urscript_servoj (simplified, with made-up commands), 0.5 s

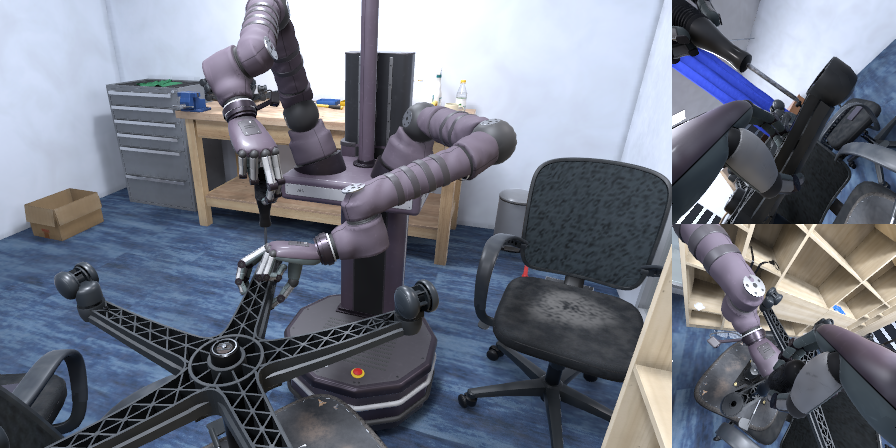R joints -33 35 -16 84 17 41 -46, 645 -11 1068, -1 -1 -100, 60 80 -1, 27, tips 15 19 140, 23 61 141, 6 62 140, -9 37 57, -23 36 52. L joints 38 72 60 89 -4 13 -100, 723 1 884, 46 -45 -77, -19 80 -57, 44, tips 15 -9 140, 24 -66 142, 6 -70 141, -9 -36 58, -23 -36 52. Torso joints 541. Camera 1365 404 1370, -86 -32 -41, -34 94 0
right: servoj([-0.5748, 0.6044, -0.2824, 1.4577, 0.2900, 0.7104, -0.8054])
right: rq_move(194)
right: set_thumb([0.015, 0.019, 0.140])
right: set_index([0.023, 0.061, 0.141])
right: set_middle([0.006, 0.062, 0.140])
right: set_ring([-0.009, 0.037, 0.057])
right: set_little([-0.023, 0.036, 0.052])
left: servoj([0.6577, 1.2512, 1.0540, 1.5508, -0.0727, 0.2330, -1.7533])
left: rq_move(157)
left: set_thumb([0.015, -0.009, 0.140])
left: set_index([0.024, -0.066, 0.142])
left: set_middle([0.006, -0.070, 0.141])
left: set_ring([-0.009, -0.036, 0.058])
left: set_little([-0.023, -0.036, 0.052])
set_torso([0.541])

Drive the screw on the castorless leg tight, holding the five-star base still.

right: servoj([-1.2459, 0.9978, -1.1071, 1.5851, 0.2912, 0.5651, 0.4461])
right: rq_move(227)
right: set_thumb([0.017, 0.045, 0.133])
right: set_index([0.021, 0.049, 0.136])
right: set_middle([0.006, 0.050, 0.135])
left: servoj([0.6544, 1.2453, 1.0508, 1.5505, -0.0724, 0.2341, -1.7500])
left: rq_move(190)
left: set_thumb([0.015, -0.040, 0.133])
left: set_index([0.022, -0.051, 0.137])
left: set_middle([0.005, -0.054, 0.136])
left: set_ring([-0.009, -0.037, 0.058])
